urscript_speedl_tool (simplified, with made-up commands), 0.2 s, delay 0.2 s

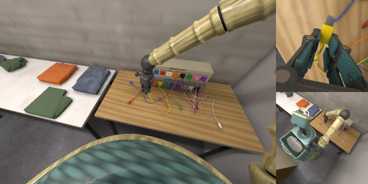R 57 541 482, 0 100 0, 68 0 73, 17. Base. Camera 701, 0 76 65, 100 0 0

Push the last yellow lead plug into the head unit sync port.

speedl(in_tool([0.197, 0.143, -0.020, -0.02, 0.00, 1.73]), a=5)
rq_move(254)
set_base([0.000, 0.000, 0.00])
